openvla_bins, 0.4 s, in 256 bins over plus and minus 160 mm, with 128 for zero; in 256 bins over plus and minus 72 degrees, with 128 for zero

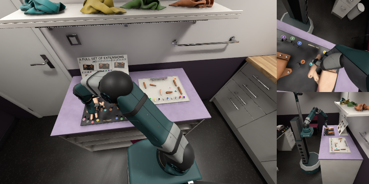R -289 112 772, 16 4 99, -22 98 0, 0, tips 46 42 121, 21 50 122, 6 40 64. Base. Head -9 52. Camera 781, 0 -62 -78

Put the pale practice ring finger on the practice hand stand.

57 162 121 128 132 134 0 128 128 128 128 128 128 128 128 128 128 128 128 128 128
